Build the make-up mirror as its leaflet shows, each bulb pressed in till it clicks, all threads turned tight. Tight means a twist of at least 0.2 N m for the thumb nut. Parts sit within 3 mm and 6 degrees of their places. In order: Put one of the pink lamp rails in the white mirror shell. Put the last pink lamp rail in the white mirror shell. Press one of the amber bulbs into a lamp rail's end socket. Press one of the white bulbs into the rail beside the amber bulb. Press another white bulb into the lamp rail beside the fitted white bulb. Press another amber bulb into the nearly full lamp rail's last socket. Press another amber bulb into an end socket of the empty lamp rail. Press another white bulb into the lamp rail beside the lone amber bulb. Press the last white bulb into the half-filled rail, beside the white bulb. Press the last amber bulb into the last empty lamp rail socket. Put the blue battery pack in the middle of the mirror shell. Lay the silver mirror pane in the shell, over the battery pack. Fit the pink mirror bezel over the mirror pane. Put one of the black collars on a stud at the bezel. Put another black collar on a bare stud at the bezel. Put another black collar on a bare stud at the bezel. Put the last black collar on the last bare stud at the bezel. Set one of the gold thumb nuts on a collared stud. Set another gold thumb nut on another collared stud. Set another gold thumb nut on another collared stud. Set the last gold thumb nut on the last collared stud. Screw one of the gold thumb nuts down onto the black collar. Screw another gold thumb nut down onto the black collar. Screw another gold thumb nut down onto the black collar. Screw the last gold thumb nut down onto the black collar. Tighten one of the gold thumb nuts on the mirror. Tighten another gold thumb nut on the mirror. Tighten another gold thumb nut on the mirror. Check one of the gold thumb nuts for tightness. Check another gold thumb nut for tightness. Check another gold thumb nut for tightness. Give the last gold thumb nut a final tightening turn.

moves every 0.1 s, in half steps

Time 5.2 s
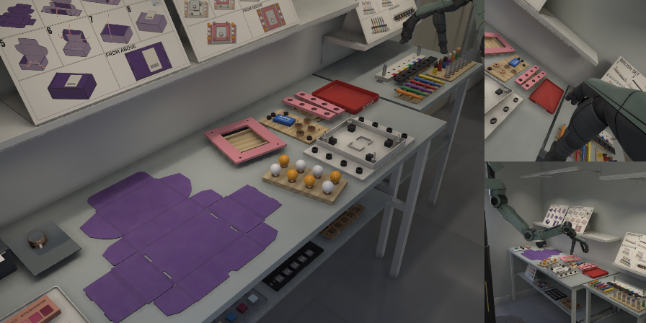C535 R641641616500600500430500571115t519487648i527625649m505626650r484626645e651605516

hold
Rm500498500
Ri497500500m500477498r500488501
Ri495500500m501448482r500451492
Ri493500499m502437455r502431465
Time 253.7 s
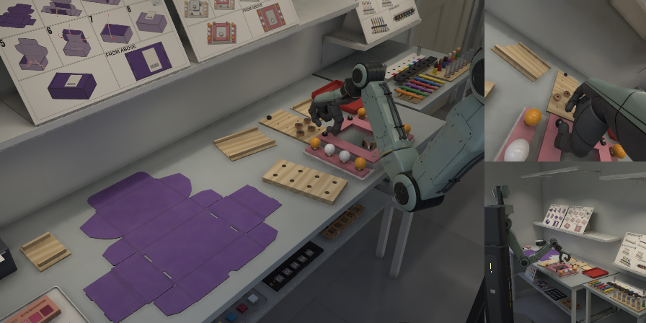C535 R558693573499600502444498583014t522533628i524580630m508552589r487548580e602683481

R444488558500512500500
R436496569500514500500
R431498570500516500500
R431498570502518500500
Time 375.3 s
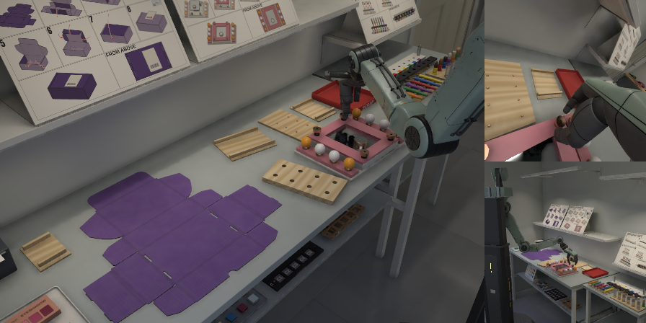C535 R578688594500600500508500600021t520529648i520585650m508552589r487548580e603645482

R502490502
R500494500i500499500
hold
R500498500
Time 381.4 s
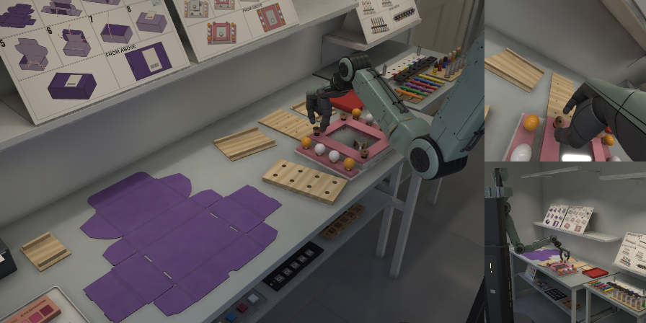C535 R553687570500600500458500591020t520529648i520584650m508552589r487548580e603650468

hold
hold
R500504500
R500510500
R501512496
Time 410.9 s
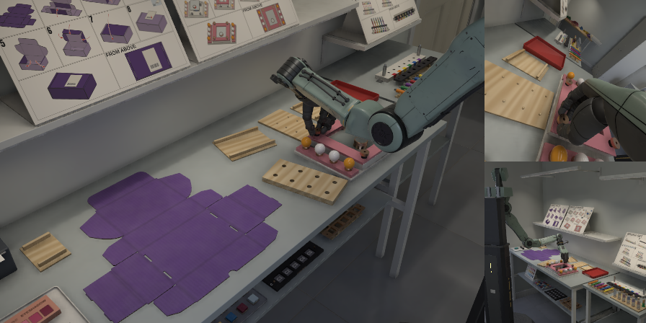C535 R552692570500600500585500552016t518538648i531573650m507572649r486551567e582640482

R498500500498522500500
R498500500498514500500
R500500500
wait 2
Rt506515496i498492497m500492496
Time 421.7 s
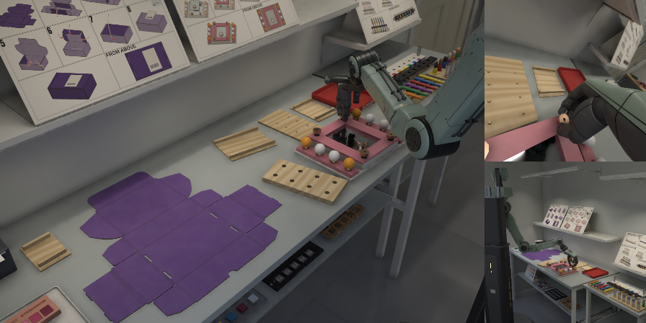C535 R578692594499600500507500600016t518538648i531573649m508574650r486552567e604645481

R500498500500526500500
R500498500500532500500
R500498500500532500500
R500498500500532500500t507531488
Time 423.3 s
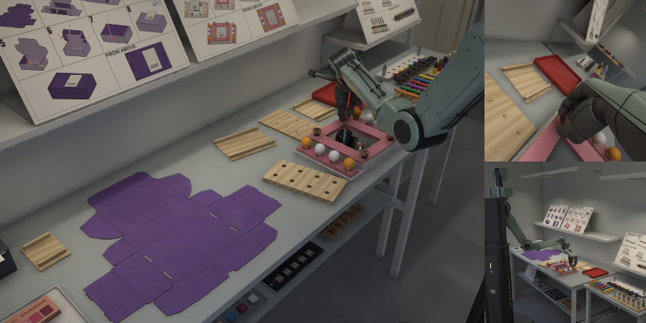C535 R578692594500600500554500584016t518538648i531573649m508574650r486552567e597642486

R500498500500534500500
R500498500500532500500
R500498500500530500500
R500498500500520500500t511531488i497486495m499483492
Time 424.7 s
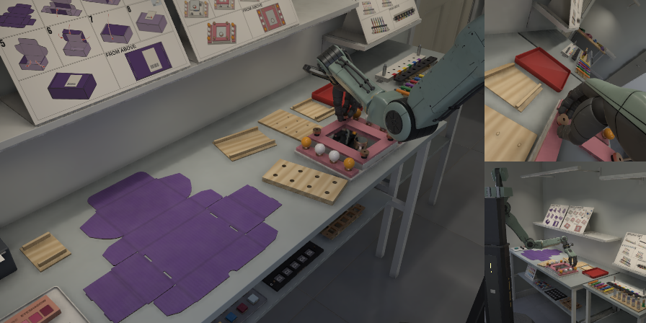C535 R578692594500600500572500569024t516535649i532577650m508578650r486552568e593639491

Rt504490499i499510500m500509499r500497507
Rt503492500r500497508
Rt502496500i500503500r500499507
Rr500500505
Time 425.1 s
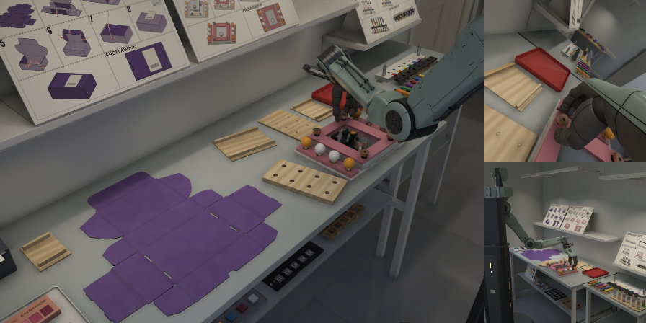C535 R578692594500600500572500569041t519526648i531586650m508586649r487549577e593639491

Rr500500503
hold
R500498500r500500501
hold
R500496500
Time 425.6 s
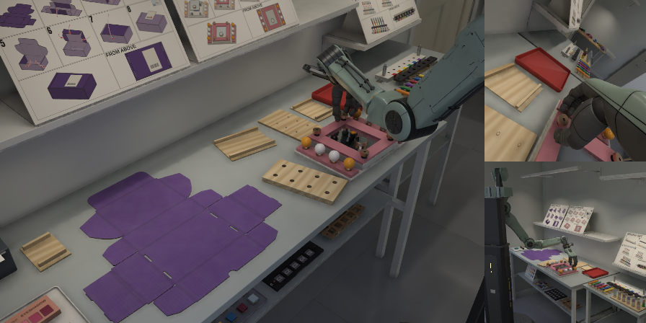C535 R578692594500600500572500569041t519526648i531585650m508586649r487549579e593639491

R500482498
R503468496500498500500
R507470493500488500500
R513480486498478500500
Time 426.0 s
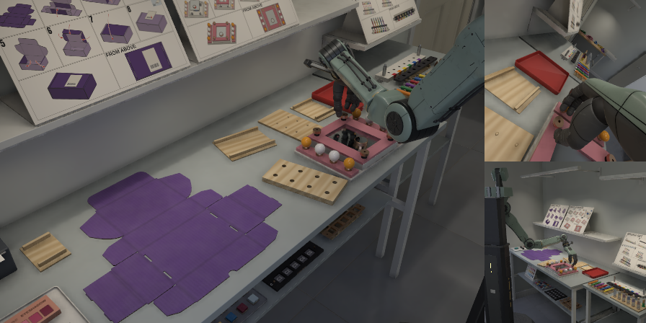C535 R578687593500600500569500572041t519526648i531585650m508586649r487549580e594640489

R518490481500470500500
R520496479500464500500
R521500478500462500500
R521500478500462500500
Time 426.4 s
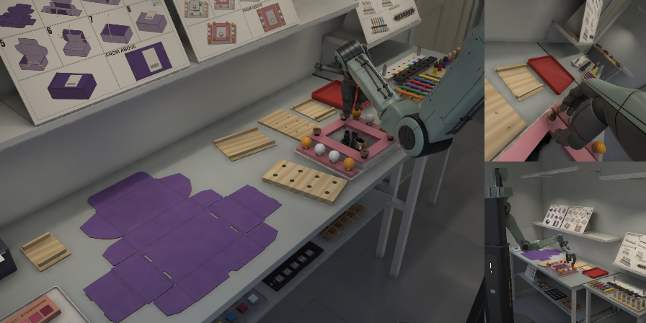C535 R582685589500600500548500587041t519526648i531585650m508586649r487549580e600645481

R521502478500464500500
R521502478500464502500
R521500478500464502500
R521500478500462500500
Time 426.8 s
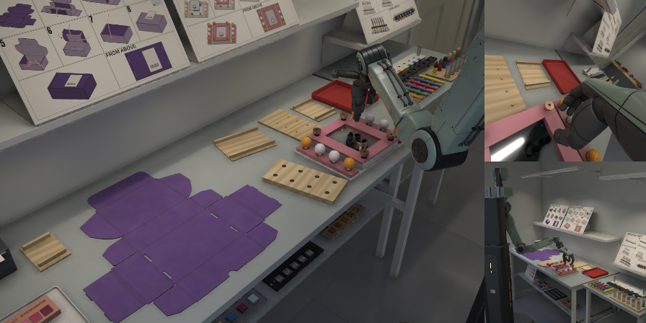C535 R587685584500600500522500598041t519526648i531585650m508586649r487549580e606649473

R521500478500462500500
R523500478500464500500
R523500478500464500500
R521502478500464500500
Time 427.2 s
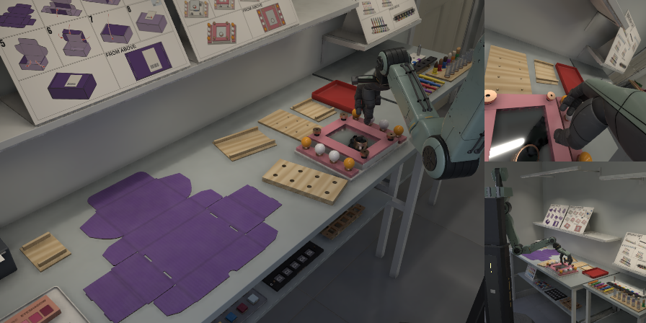C535 R592685579501600500493500600041t519526648i531585650m508586649r487549580e611651467

R521500478500464502500
R521500478498462502500
R521500478498462500500
R520500479500464500500
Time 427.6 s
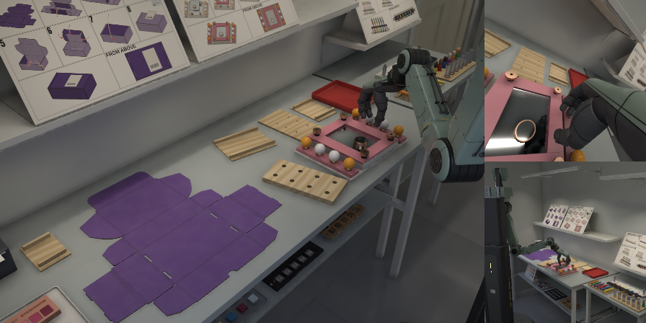C535 R596685574500600500465500594041t519526648i531585650m508586649r487549580e614651465

R520500479500464500500
R518500479500464500500
R518500481498464500500
R518500483498462500500
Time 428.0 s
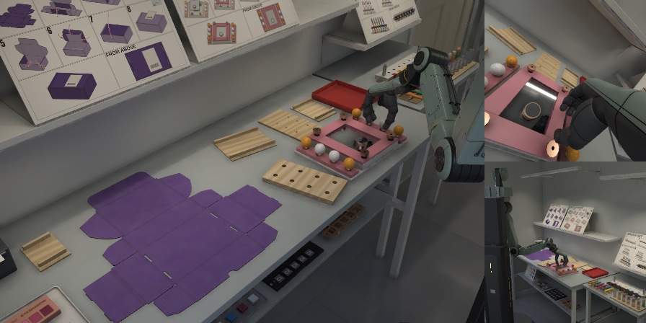C535 R601685570500600501441500580041t519526648i531585650m508586649r487549580e617651465

R515500487498462502500
R511502486498464502500
R511502488500464500500
R510500490500464500500
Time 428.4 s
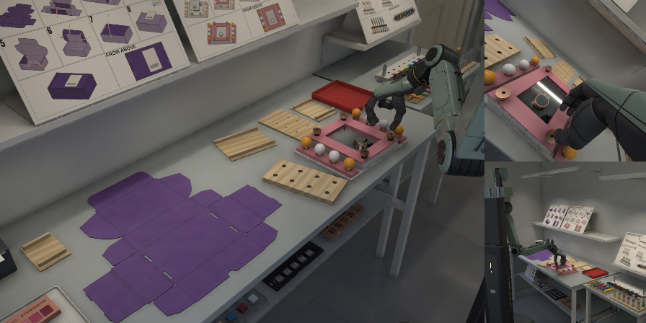C535 R603686567500600501420499560041t519526648i531585650m508586649r487549580e619650470

R513500486498466500500
R518502483498470500500
R523508478498484500500
R523510476
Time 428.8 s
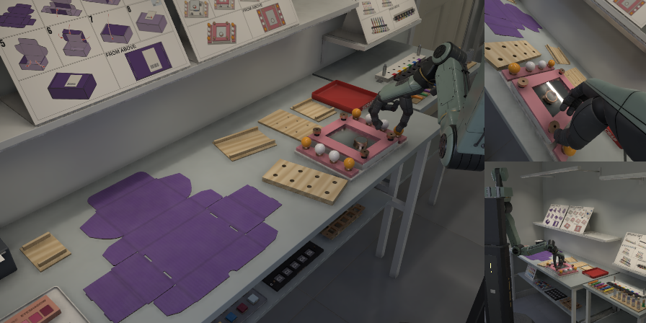C535 R607686563500600500409500542041t519526648i531585650m508586649r487549580e621649473

R514508482500500500500
hold
hold
hold
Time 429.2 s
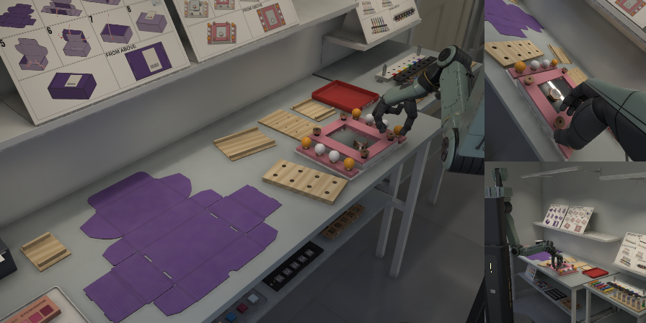C535 R609687561500600500409500542041t519526648i531585650m508586649r487549580e621650471

hold
hold
hold
R500502500500488500500
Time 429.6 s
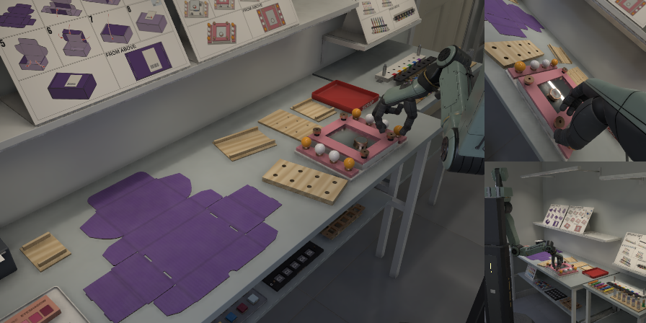C535 R609687561500600500409500542041t519526648i531585650m508586649r487549580e621650471

R500506502500476500500
R502510502500470500500
R500512500500470500500
R500514500500478500500
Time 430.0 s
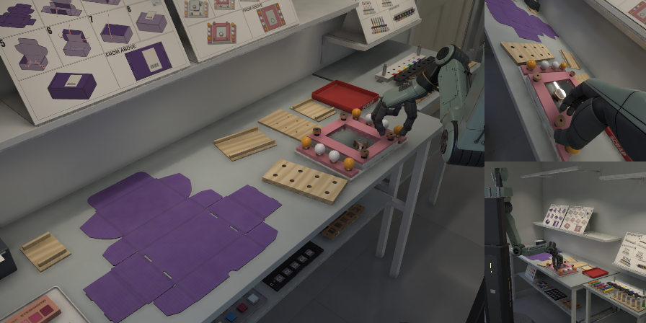C535 R609689561500600501403500523041t519526648i531585650m508586649r487549580e622648476

R500518500
R500512500
R500504500500500500500
hold
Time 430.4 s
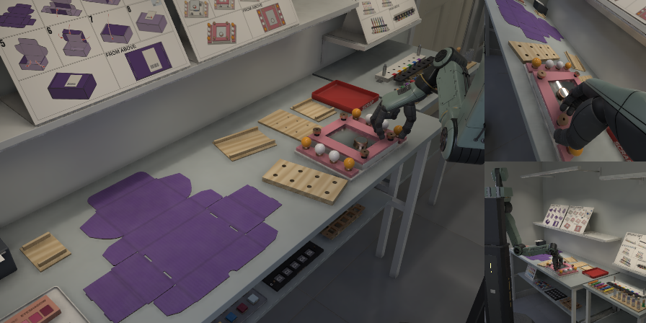C535 R609692561500600500402500518041t519526648i531585650m508586649r487549580e623647477

hold
Rt500501500i500499500m500499500
Rt500505500i500496500m500496500
hold
Rt500504500i500496500m500496500
Rt500503500i500496500m500496500
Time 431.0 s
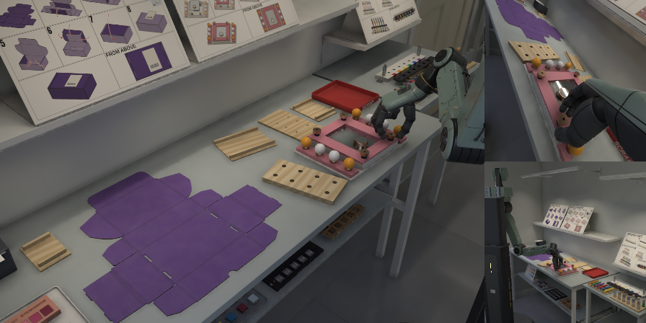C535 R609692561500600500402500519032t519531648i531581650m508582649r487549580e623647478

Rt500503500i500496500m500496500
Rt500503500i500496500m500496500
Rt500504500i500496500m500496500
Rt500504500i500496500m500496500
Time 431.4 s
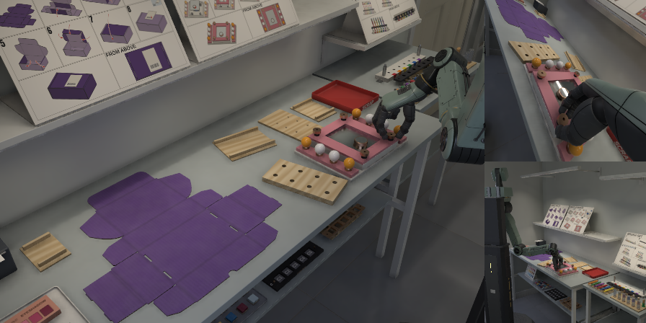C535 R609692561500600500402500519023t520534648i531576650m508576649r487549580e623647477

Rt500504500i499500500m500496500
Rt500499500i500499500m500501500
Rt501511497i499494498m500496498r500500499
Rt502522493i499488497m499491496r500500496
Rm499490496
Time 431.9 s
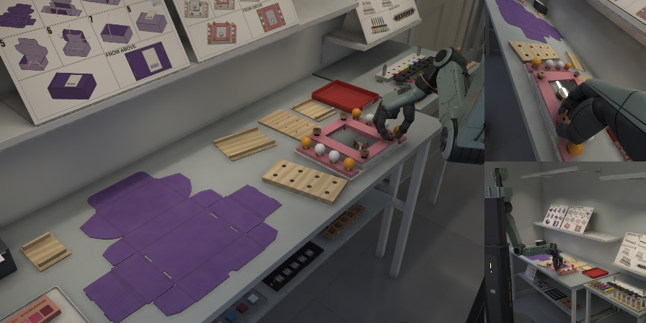C535 R609692561500600500402500519017t520538648i531574650m508574649r487549577e623647477

R500500500500502500500t502521493i498489496m500490496r500500496
R500500500500516500500t502521493i498488496m500490496r500500497
R500500500500532500500t502522493r500500497
R500498500500538500500m499489496r500501497
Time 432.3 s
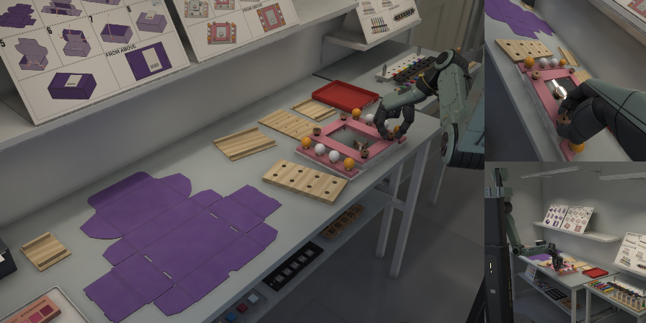C535 R609692561500600500406500534017t518538648i532573649m508574649r487549573e622648474

R500498500500538500500r500501497
R500500500500538500500t505520494i497490497m500490496r500501497
R500500500500540500500t507523492i497489496m500489495r500501497
R500500500500540500500t508526491i497487496m500488495
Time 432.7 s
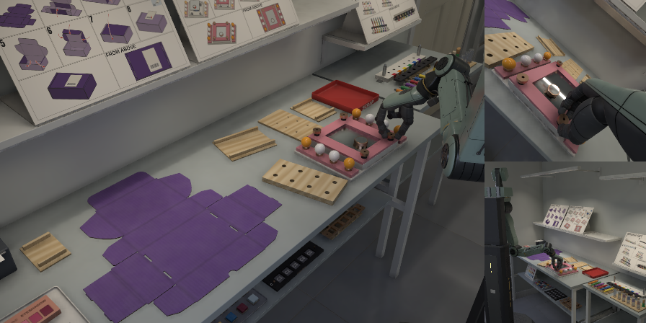C535 R609692561500600499420500560016t516538648i532573650m508574649r486551569e620651466

R498500500502540500500t509529489i497485495m499486494r500501498
R498500500502538498500
R500500500500538498500r500501499
R500500500500540500500t510529489
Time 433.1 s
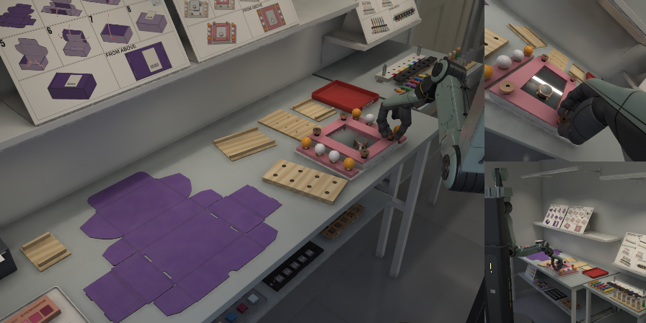C535 R609692561500600500441500580015t516539648i532573650m507573649r486552567e618653458

R500500500500540500500
R500500500500540498500
R498500500500540498500
R498500500500538500500
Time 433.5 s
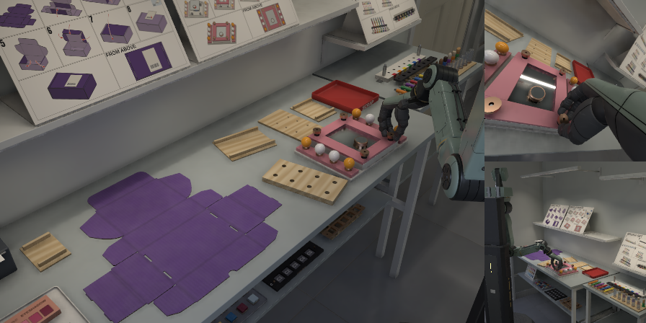C535 R609692561500600500467500594015t515539648i532573650m507573649r486552567e616654451

R500500500500536500500t512529489i496485494
R500498500500524500500
hold
Rt514529489
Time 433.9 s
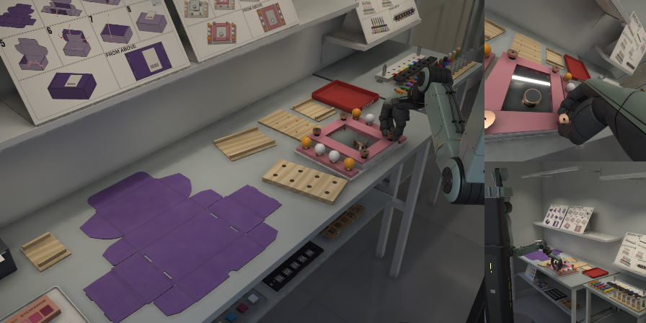C535 R609692561499600500480500598015t515539648i532572649m507573649r486552567e615654449

hold
Rt511523493i497489496m500490496
Rt503508498i499496499m500497499
Rt499500500i500499500m500501500
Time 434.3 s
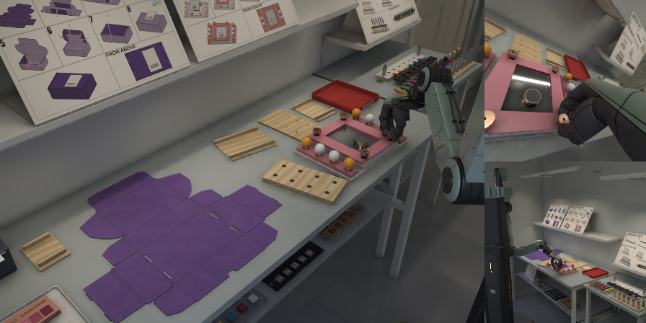C535 R609692561499600500479500598017t515538648i532573650m507574650r486552567e615654449

Rt499500500i500501500
R500500500t500499500
Ri499501500m500501500
Rt501498500i500502500m500503500
Rt503494500i499507500m500508500r500498503
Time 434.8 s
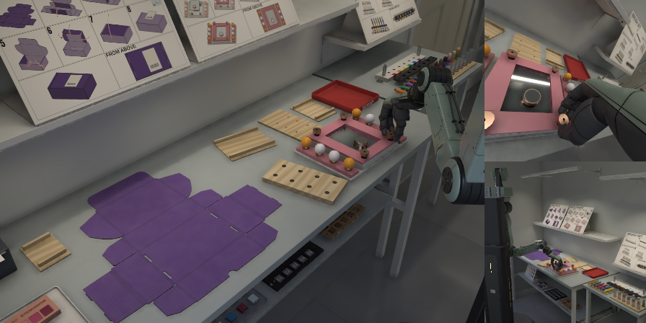C535 R609692561500600500480500598021t514535648i532576650m507576650r486552567e615654449

Rt504490500i500512499m501510500r500497507
R500500500t503492500i499509500m501507500r500497508
Rt502496500i499504500r500499507
Rr500500505
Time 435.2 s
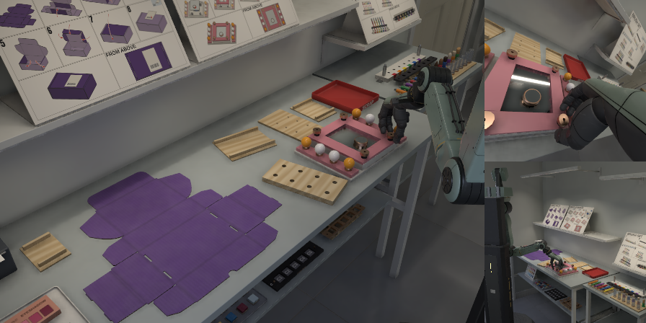C535 R609692561500600500480500598040t518526648i531586650m508585650r487548576e615654449

Rr500500504
Rt501500500
hold
hold
R500496500
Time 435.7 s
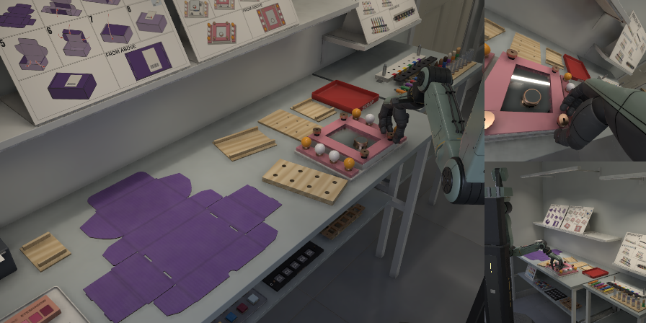C535 R609692561500600500480500598041t519526648i531586650m508586650r487548580e615654449

R500482500
R496468497500498500500
R488470489500488500500
R479480482500478500500
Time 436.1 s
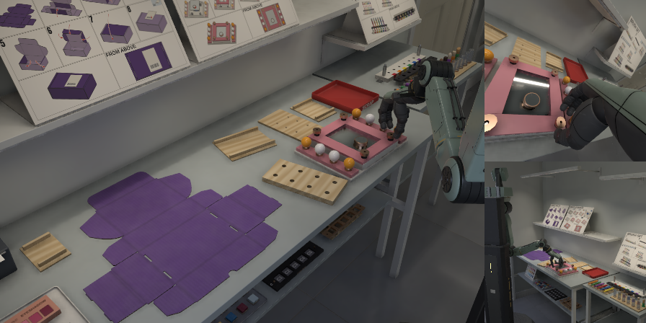C535 R608687560500600500476500597041t519526648i531586650m508586650r487548580e615654450

R472490474500470500500
R467496469500464500500
R466500467500464500500
R466500467498464500500
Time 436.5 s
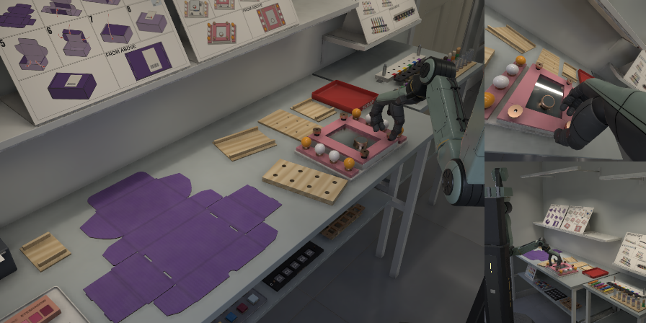C535 R601685554500600500453500588041t519526648i531586650m508586650r487548580e615654447

R466500467498462502500
R465500469500462502500
R467502471500464502500
R470500474498464502500
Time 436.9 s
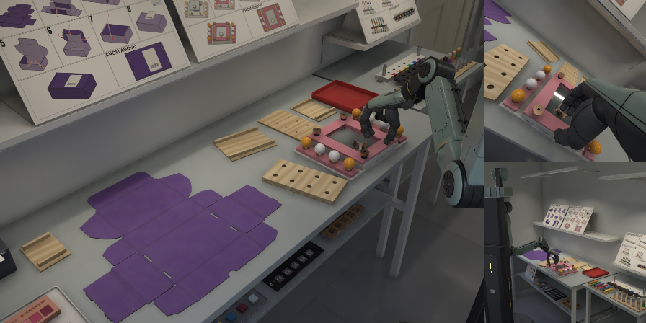C535 R593686547500600500430500571041t519526648i531586650m508586650r487548580e615654446

R474500477498462500500
R478502479500464500500
R479502480500466502500
R478502479498470502500
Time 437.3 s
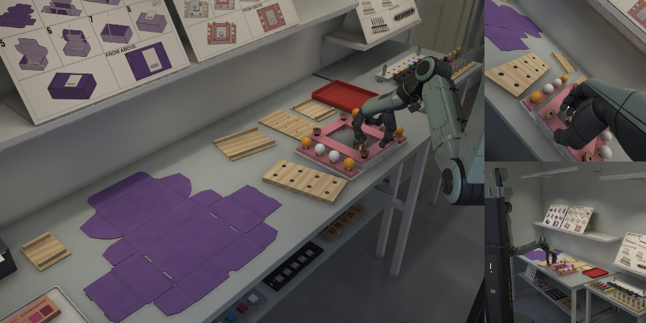C535 R588686542500600501413500550041t519526648i531586650m508586650r487548580e615654449

R476508479498482500500
R476512479
R485508485
R495502493500500502500
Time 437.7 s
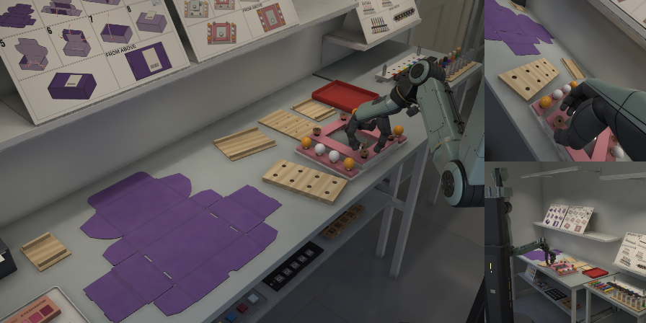C535 R584688537501600500409501542041t519526648i531586650m508586650r487548580e615654447

hold
hold
hold
hold
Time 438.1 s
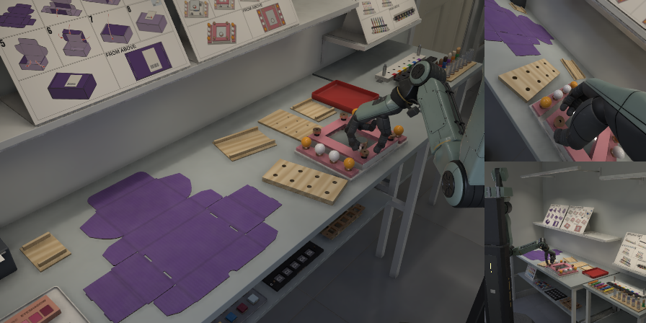C535 R584688537500600500409500542041t519526648i531586650m508586650r487548580e615654447

hold
R500510500500502500500
R500520502
R498522500500502500500
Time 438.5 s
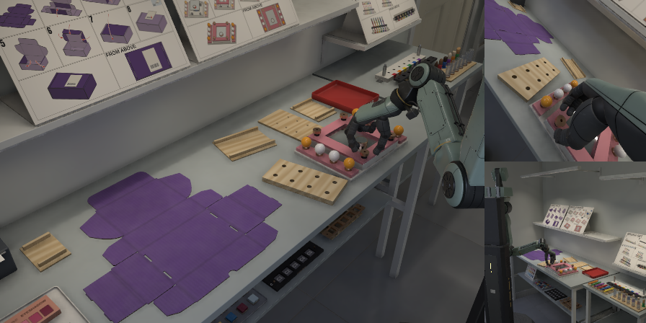C535 R584690537500600500410500543041t519526648i531586650m508586650r487548580e615654446

R498516500
R500508500
hold
hold
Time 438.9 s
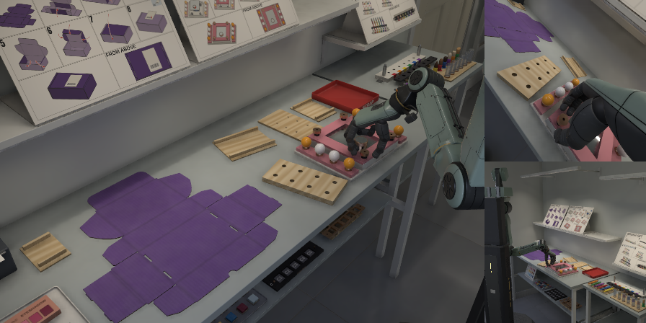C535 R583692537500600500410500544041t519526648i531586650m508586650r487548580e615654445

Rt500501500i500499500m500499500
Rt500504500i500496500m500496500
Ri500496500m500496500
Rt500504500i500496500m500496500
Rt500503500i500496500m500496500
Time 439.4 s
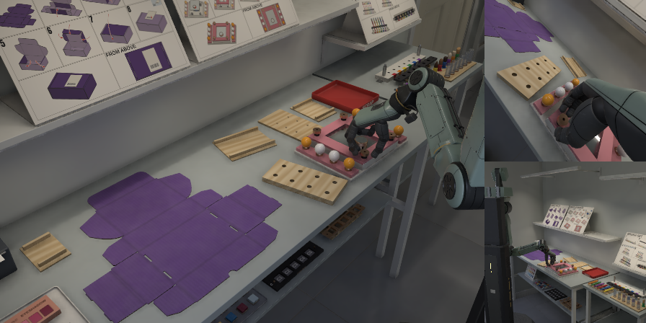C535 R583692537500600500410500544032t519530648i531582650m508581650r487548580e615654445

Rt500503500i500496500m500496500
Rt500503500i500496500m500496500
Rt500503500i500496500m500496500
Rt500503500i500496500m500496500
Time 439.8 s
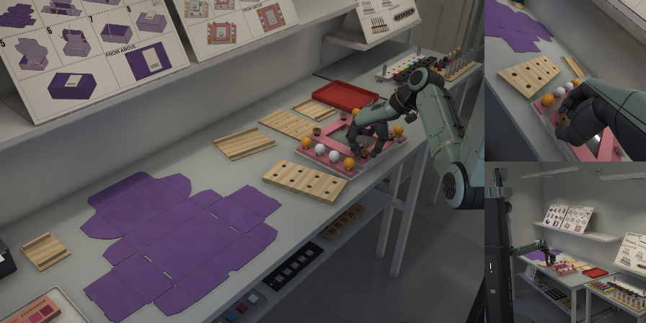C535 R583692537500600500410500544024t520534648i531577650m508576650r487548580e615654445

Rt500503500i500496500m500496500
Rt500503500i500501500m500501500
R500502498t499500500i500499500m500499500
Rt501511497i499494498m500494498r500500498
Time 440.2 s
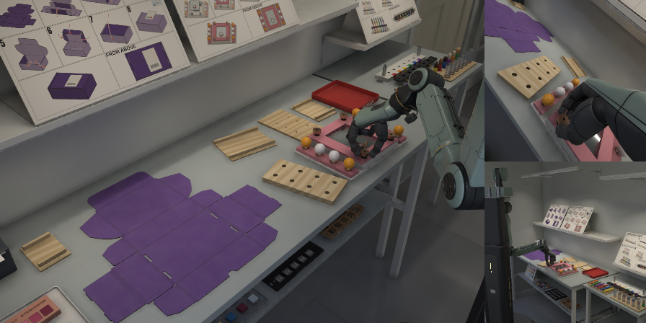C535 R583692537500600500410500544021t519536648i531576650m508575650r487548580e615654445

R500500500t502522493i498487496m499488495r500500496
R500500500500502500500t503529489i498484494m499485493
R500500500500516500500i498485495r500500496
R500498500500532500500t503528490m500486494r500500497
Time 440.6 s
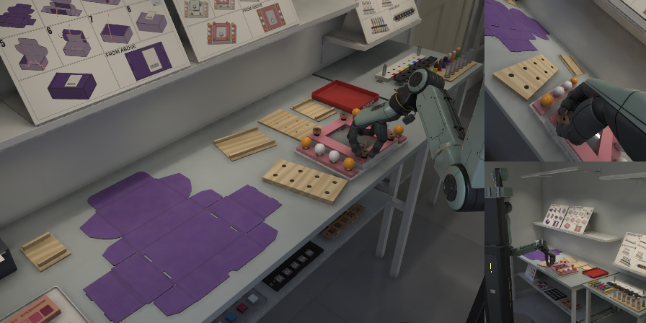C535 R583692537500600500414500551016t519538648i531573649m508573649r487548575e615654444

R500498500500538500500r500500497
R500500500500538498500r500501497
R500500498502540498500
R500500498502540500500t504529489r500501497
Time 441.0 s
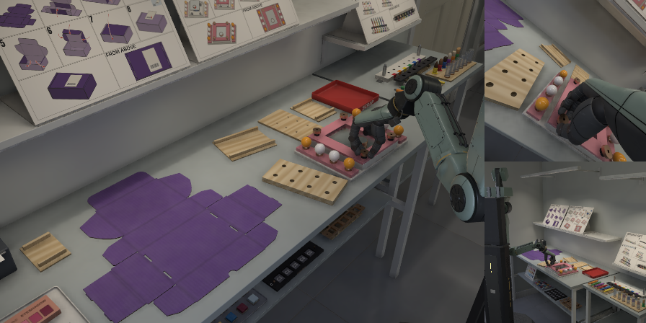C535 R583692537500600500433500574016t519538648i531573649m509573649r487549571e615654436

R500500500500538500500
R498500500500538500500r500501497
R498500500500538500500
R498500500500538500500
